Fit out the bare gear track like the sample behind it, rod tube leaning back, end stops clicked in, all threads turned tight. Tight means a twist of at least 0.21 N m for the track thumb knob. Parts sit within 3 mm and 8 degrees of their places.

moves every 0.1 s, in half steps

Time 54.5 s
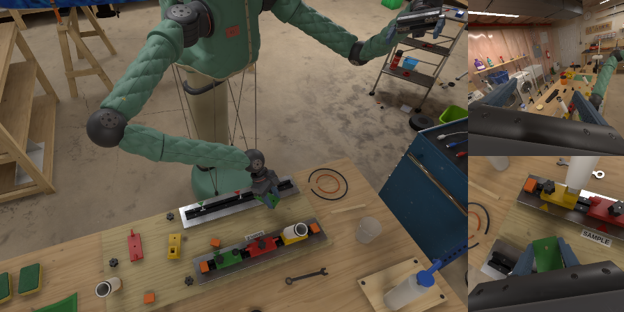C550 R538760403541586469439500420046e401658411 L627612450446507416425542551110e653701582

R453496498500542500500
R452498500499540501500e497510503
R453496498500540500500e499504501
R453496498500540500500
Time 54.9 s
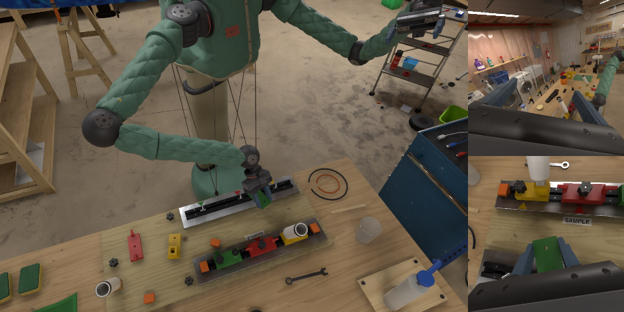C550 R528760402531586459419500441046e397659413 L627612450446507416425542551110e652701582

R452498500500542500500
R455496500499538501500
R470496501499524501500
hold
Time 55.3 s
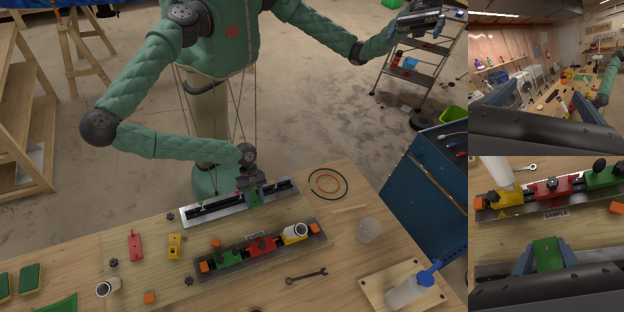C550 R519760402519586452407500463046e394661414 L627612450447507416425542551110e652701582

R500496503
hold
R497496503500502500500
R480496503500516500500
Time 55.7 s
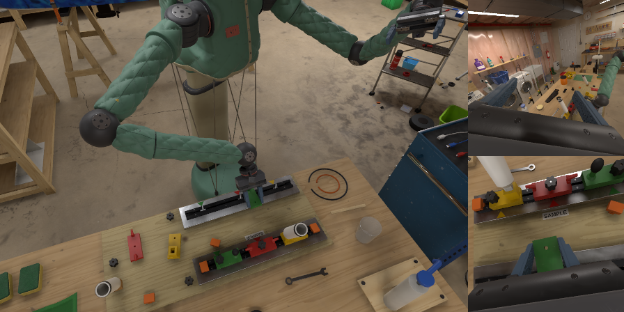C550 R519760402519586452407500463046e394661414 L627612450447507416425542551110e652701582

R462496501500532500500
R452498500500540500500
R450498501500540500500e504502499
R452496502500540500500
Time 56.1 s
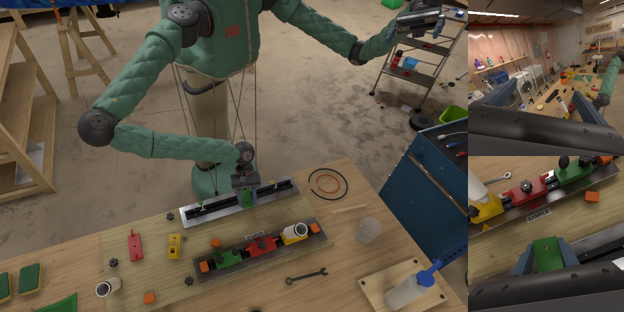C550 R510761401507586449401500488046e392662415 L626612450446507416425542551110e652701582

R453494501500540500500
R452498502501540501500
R453496501499540501500
R452496502499540501500
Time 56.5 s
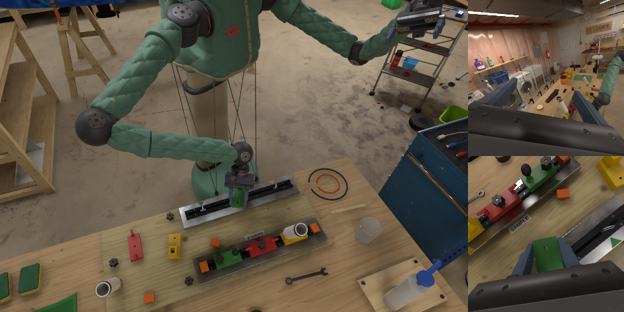C550 R501760401492586449401500516046e390662416 L627612450447507416425542551110e652701582

R450498504500540500500
R452496502500540500500e501498499
R452496502500540500500
R453496504500540500500
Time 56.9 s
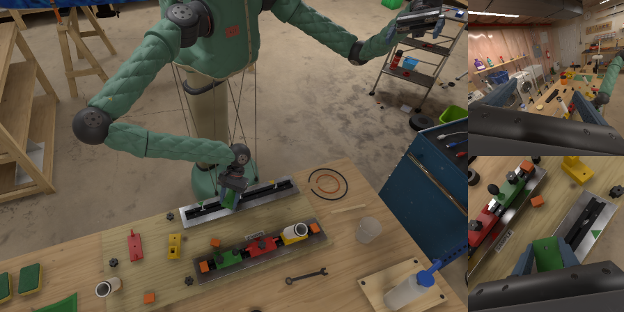C550 R491760401478586453410501544046e387661417 L627612450447507416425542551110e652701582

R452498505501540501500
R452496505499540501500
R452496505499540501500
R453496507500540500500
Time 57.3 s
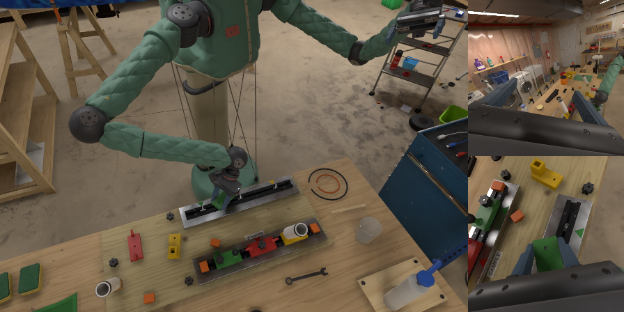C550 R481761401465585461426500567046e384662419 L627612450447507416425542551110e652701582

R453498507500540500500
R453498507500540500500
R455500505500540500500
R459500507500536500500e496496501
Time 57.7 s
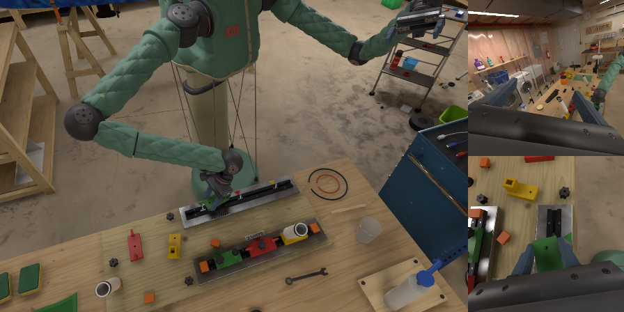C550 R471761402456586473448500585046e380661421 L627612450447507416425542551110e652701582

R460504505500534500500
R470506504500526500500
R479510504500520500500
hold
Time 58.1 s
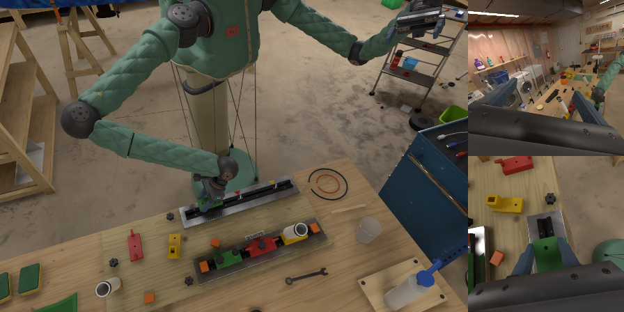C550 R465763403452586482466500594046e378660422 L627612450447507416425542551110e653701582

R497500503
R500496503500500500500
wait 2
R500502503499500501500
R500508503499502501500
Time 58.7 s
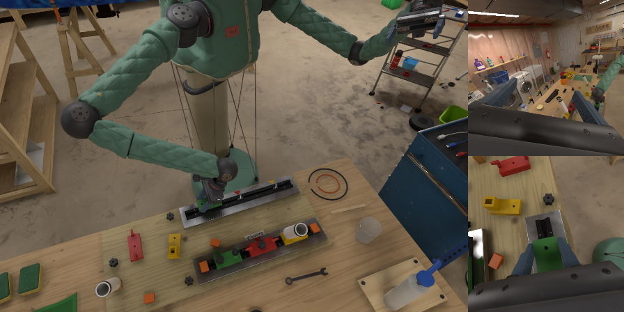C550 R464764403451586483467500594046e378661422 L627612450447507416425542551110e652701582

R501510501
R501508501
hold
hold
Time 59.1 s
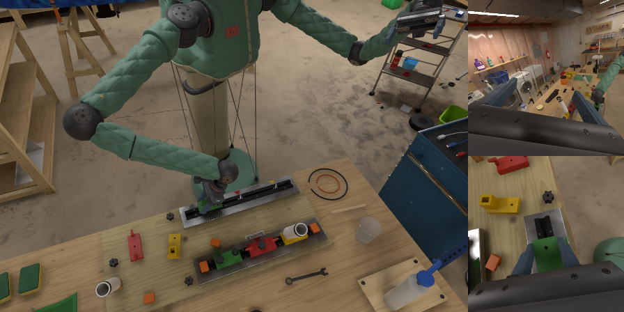C550 R465766402451585483468500595046e379662422 L627612450446507416425542551110e652701582

hold
hold
R500506503499500501500
R501516504
R501518504
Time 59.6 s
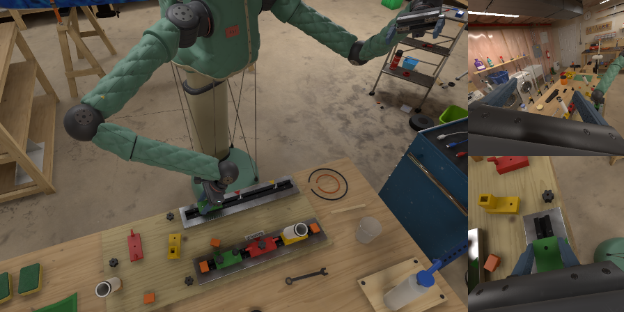C550 R465767403450585483468501595046e380663421 L627612450447507416425542551110e652701582

R501516504
R500514503
R500510503
R500504503
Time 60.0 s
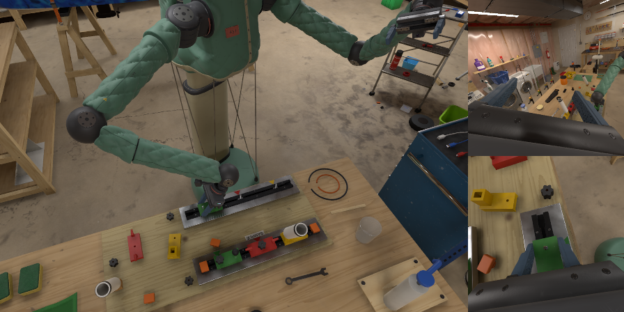C550 R465772403450585483468500595046e381664421 L627612450446507416425542551110e653701582

hold
hold
hold
R500498503500500503514
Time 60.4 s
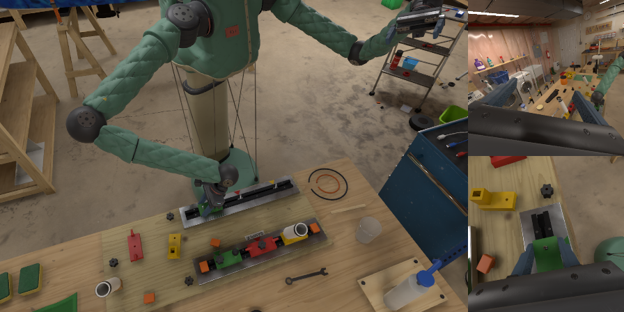C550 R465772403451585483468500595046e381664421 L627612450447507416425542551110e652701582

hold
hold
hold
hold
hold
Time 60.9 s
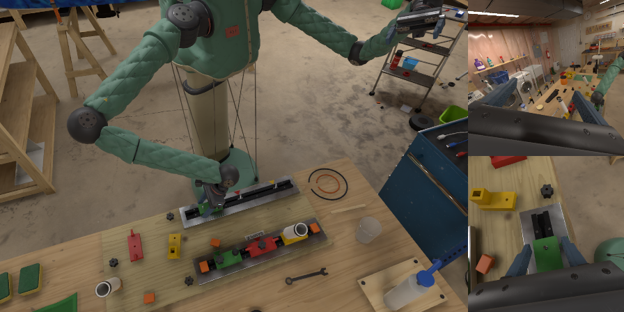C550 R465772403450585483468500595060e381664421 L627612450447507416425542551110e653701582

hold
R492478497499494499503
R482462490500486500500
R466460480500476500500
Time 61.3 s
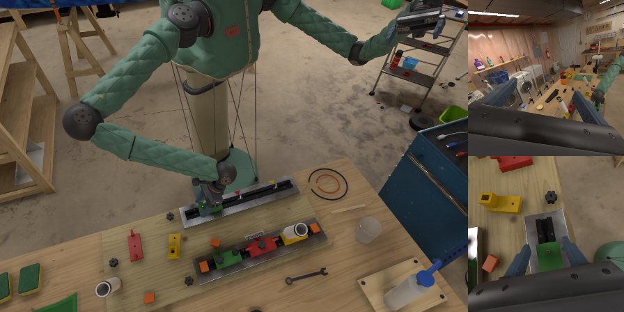C550 R463768401451585480462500592063e378662422 L627612450446507416425542551110e653701582

R455472474500470500500
R447482471500464500500
R447488468500462500500
R447492468500462500500
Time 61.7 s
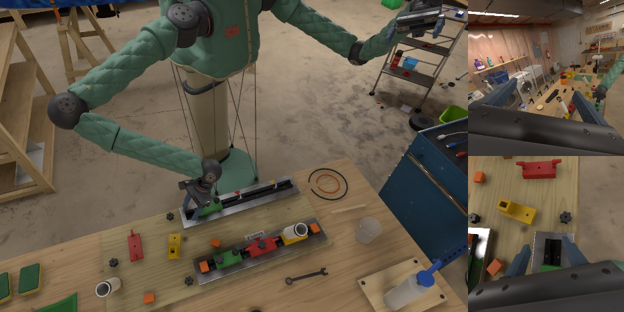C550 R452765394458585468440500580063e367657429 L626612450447507416425542551110e653701582

R449496468500464500500
R449496468500462500500
R447496468500462500500
R448496470500462500500
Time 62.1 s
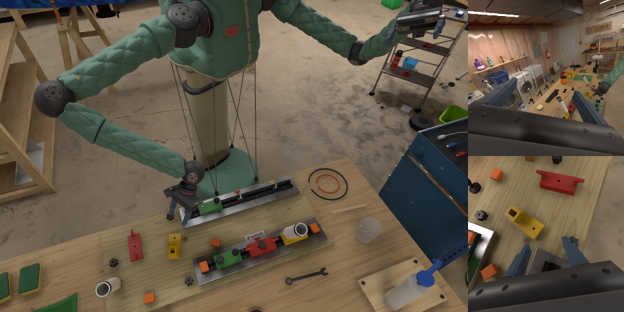C550 R441765387468585459421499561063e356651437 L627612450447507416425542551110e652701582

R449496471500462500500
R449496471500462500500
R448496470499462499500
R451496470499464499500
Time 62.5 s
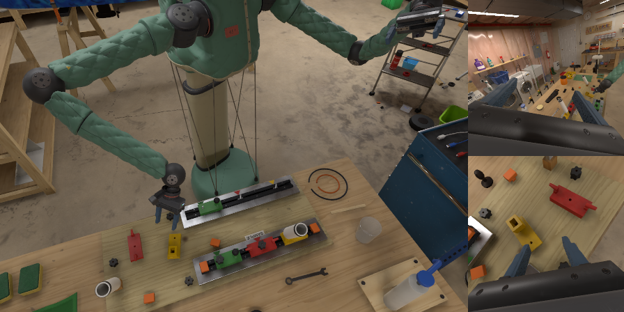C550 R431765380481585452407500537063e346645446 L627612450447507416425542551110e652701582

R449496471500462500500
R451496473500462500500e471486534 Le496500490
R449496471500462500500
R449496471501462499500
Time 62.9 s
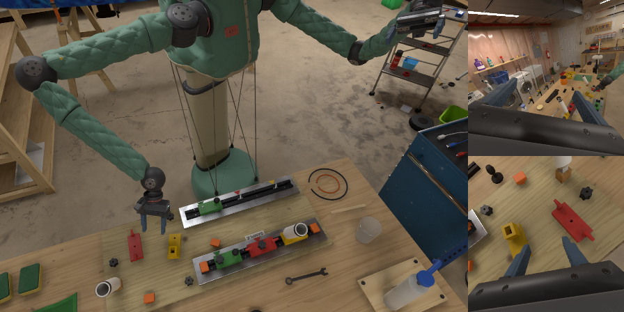C550 R421765374494586449401499511063e339641455 L627612450447507416425542551110e652701582

R448498473500462500500
R451496473500462500500
R449496474500462500500
R451496475501464499500
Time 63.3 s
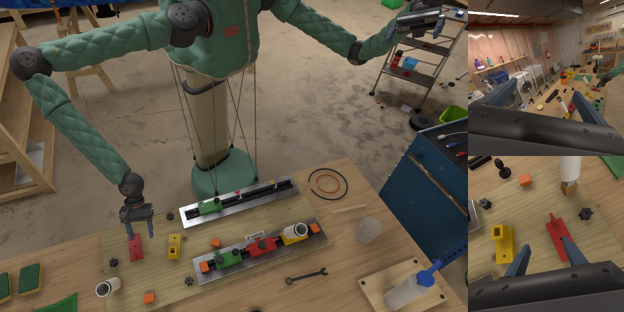C550 R410765368508586449401500484063e334636461 L627612450447507416425542551110e652701582

R455496477501468499500
R465496481500474500500
R475496488499480499500
R486494494
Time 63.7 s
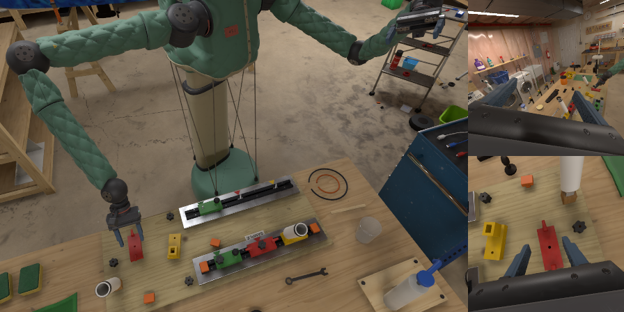C550 R403765364517586452406501467063e333632463 L627612450447507416425542551110e652701582

R494494500500496500500
hold
hold
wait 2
R501498504
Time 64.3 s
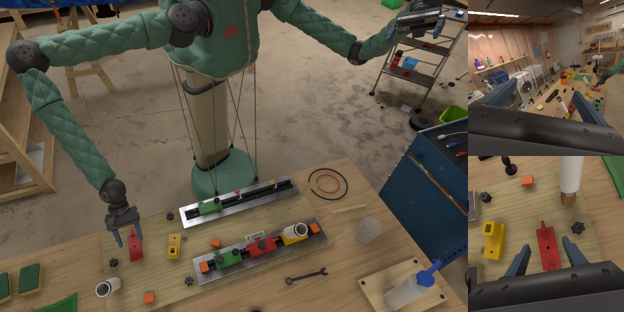C550 R403765364517586452406500467063e333632463 L627612450447507416425542551110e652701582

hold
hold
hold
R500518506
R500540506
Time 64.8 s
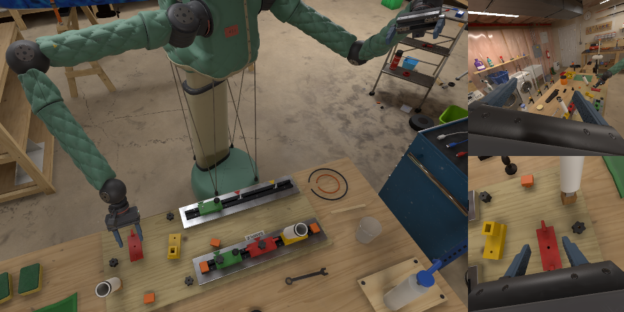C550 R403766364517586452406500467063e334632463 L627612450447507416425542551110e652701582

R501550504
R501542501
R501536504
R500526503
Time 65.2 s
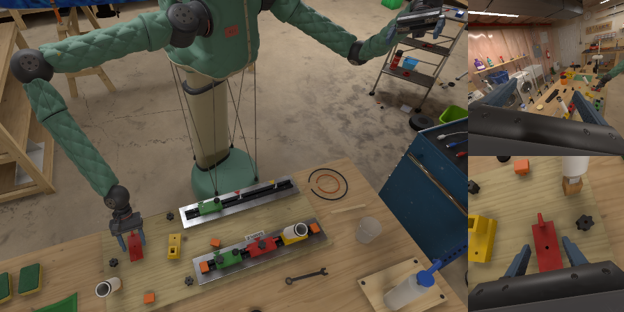C550 R403776364517586452406500467063e337637458 L627612450446507416425542551110e652701582

R501512504
hold
hold
hold
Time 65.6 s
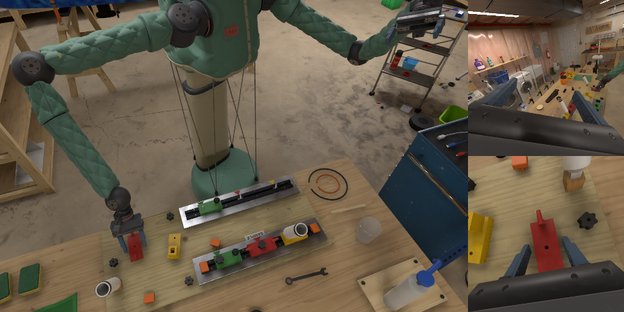C550 R403778364517586452406500467063e337638457 L627612450447507416425542551110e652701583

R500498503500500500460
R500498503500500500460
R500496503499500501460
R500496503499500501460
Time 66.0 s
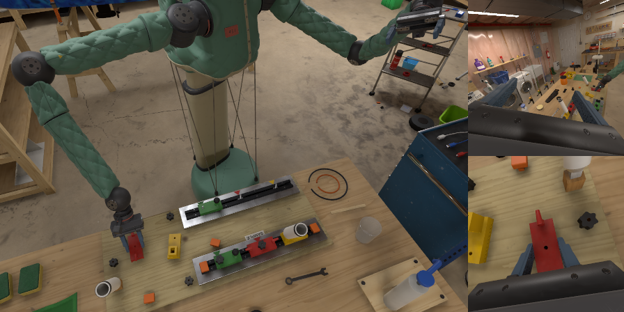C550 R403778364517586452406500467045e337638457 L627612450447507416425542551110e652701582

R500496506500500500490
R500496506500500500490
R500496503500500500490
hold
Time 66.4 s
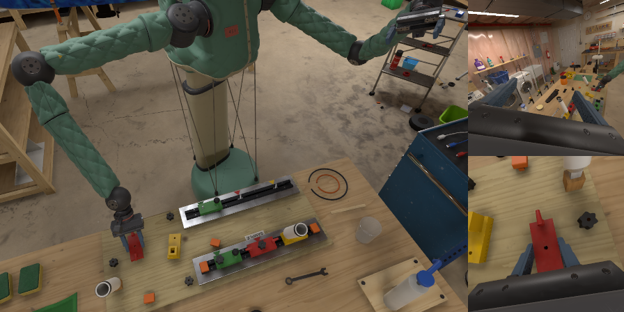C550 R403778364517586452406500467046e337638457 L627612450447507416425542551110e652701582

R500496503
hold
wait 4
R500494503
hold
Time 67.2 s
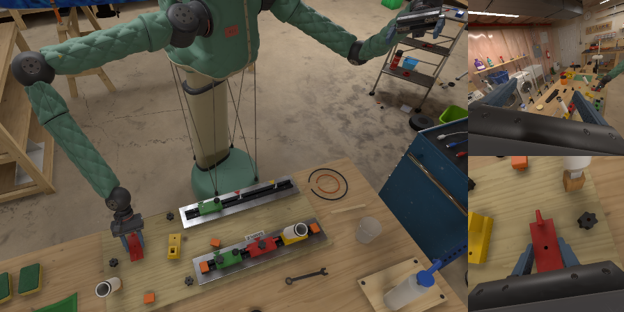C550 R403778364517586452406500467046e337638457 L627612450447507416425542551110e652701582

hold
hold
R500470503
R501440504
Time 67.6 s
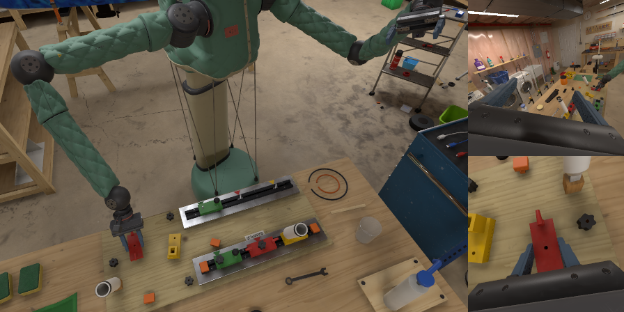C550 R403777364517586452406500467046e337637458 L627612450447507416425542551110e652701582

R504410507500498500500
R514400511499494499500e480470534
R531406517499486499500e486476525
R551422526500478500500e493482515
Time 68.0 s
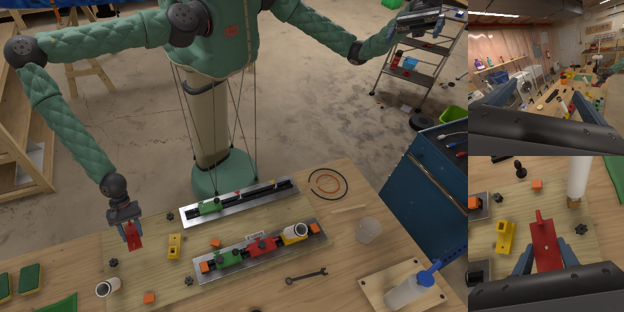C550 R408756366520586453408500460046e332630466 L627612451447507416425542551110e652701583

R572448536500470500500
R584474543500466500500
R591482545500462500500
R587494546500462500500
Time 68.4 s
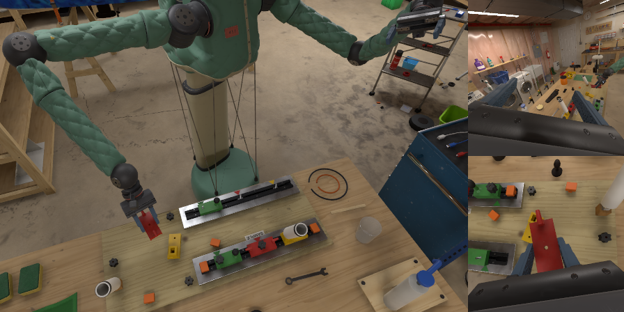C550 R425751374531586459421500439046e332627466 L627612450446507416425542551110e652701582

R590496549501460499500
R590496549501462499500
R591496550500460500500
R590498549500460500500
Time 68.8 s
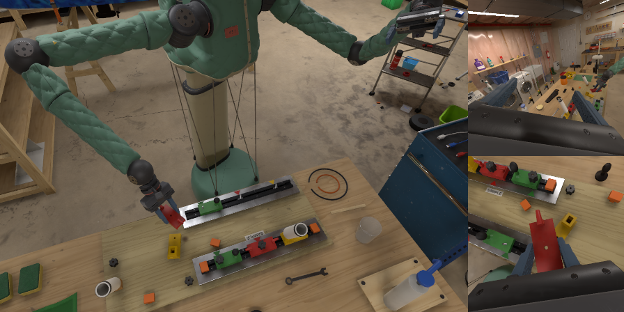C550 R443751384541586470441500419046e335629461 L627612450447507416425542551110e652701582

R589496548500462500500
R586496548500462500500
R587496549500462500500
R589496550501462499500
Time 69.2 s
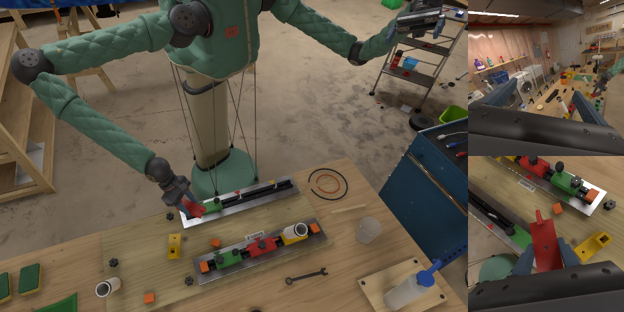C550 R461751393547586482465500407046e340634454 L627612450447507416425542551110e652701582

R589496550500462500500
R586496550500462500500
R586496550500462500500
R587496552501460499500
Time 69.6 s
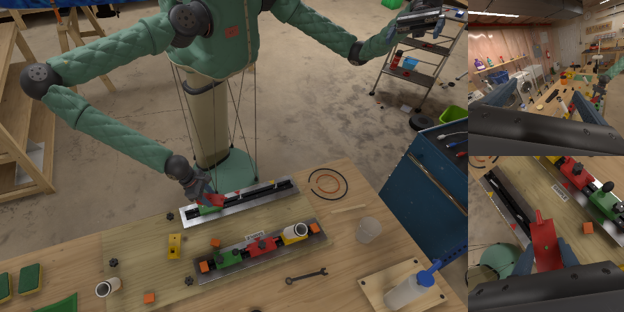C550 R479751403550586496491500400046e346642446 L627612450447507416425542551110e653701582

R584496549500462500500
R587498549500462500500
R586504548500462500500e563554444
R583512547501462499500
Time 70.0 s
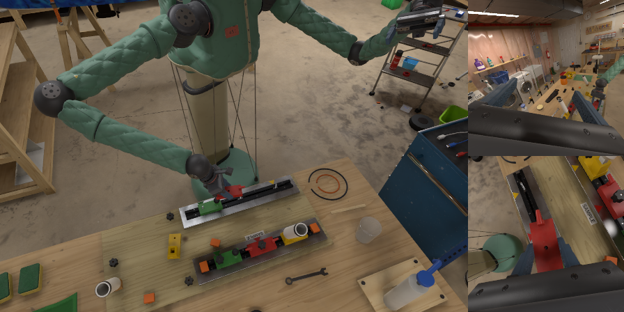C550 R496752412550586510518500402046e355652437 L627612450447507416425542551110e652701582

R569526539500468500500
R552544536500476500500
R528546520500486500500
R511540511
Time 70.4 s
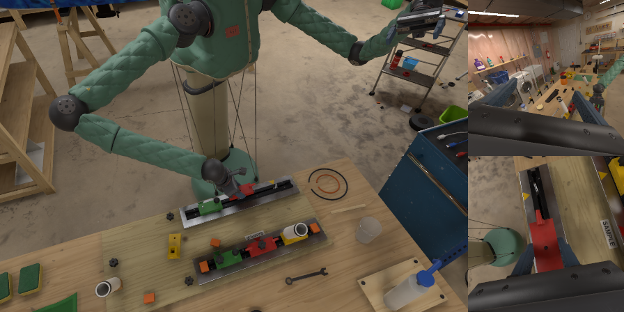C550 R506761417548586518533501406046e365660430 L627612450446507416425542551110e652701582

R503522506
hold
hold
R500496503
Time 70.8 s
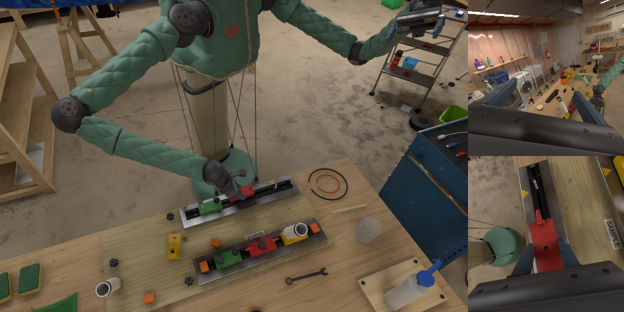C550 R506763417548586518533501406046e367662430 L626612450447507416425542551110e652701582

R500498503
R501502501499500501500
R500506500497500503500
R499508501
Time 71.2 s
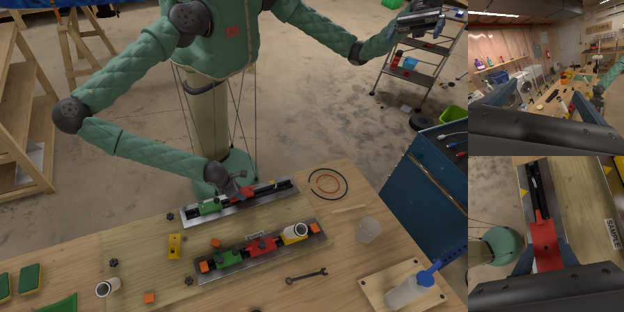C550 R506764417547587517533500406046e367662429 L627612450447507416425542551110e652701582

R500506503
R501504504
R501504504
hold
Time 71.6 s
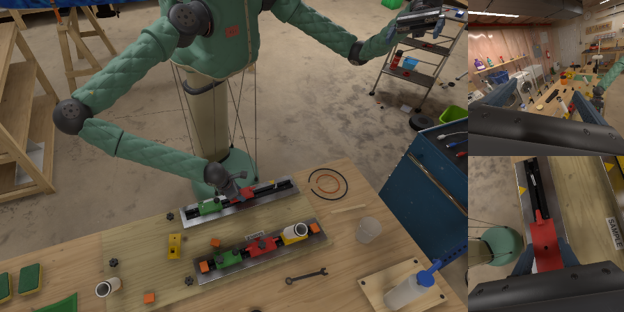C550 R506766417547587517533500406046e368663429 L627612450447507416425542551110e652701582

hold
hold
R500506503
R500514503
R501518504
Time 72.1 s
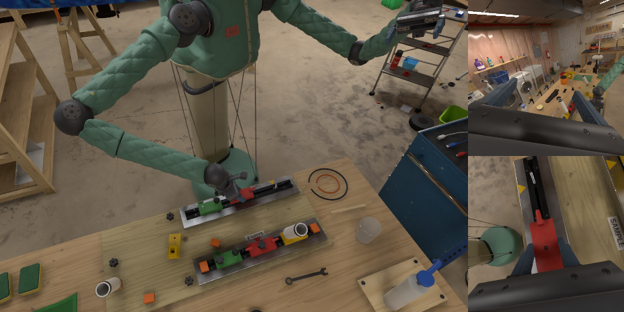C550 R506768417547587517533500406046e368664429 L627612450447507416425542551110e652701582

R500516503
R500514503
R499510501
R500504503
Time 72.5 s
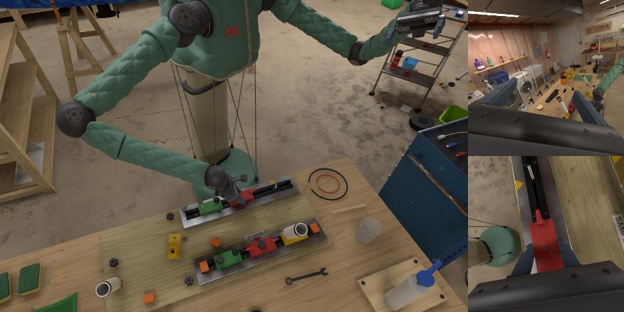C550 R506772417547587517533500406046e369666428 L627612450446507416425542551110e652701582

hold
hold
R499500504499500501515
hold
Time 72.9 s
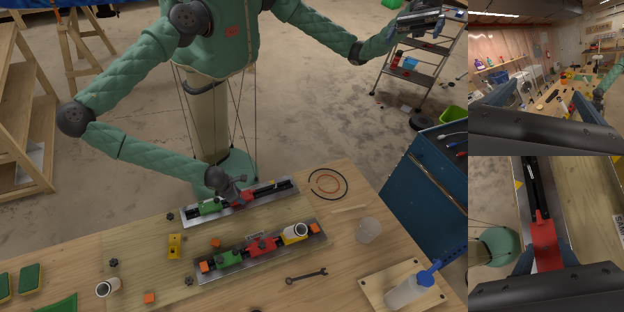C550 R506772417547587516533500406046e369666428 L627612450447507416425542551110e652701582

hold
hold
hold
hold
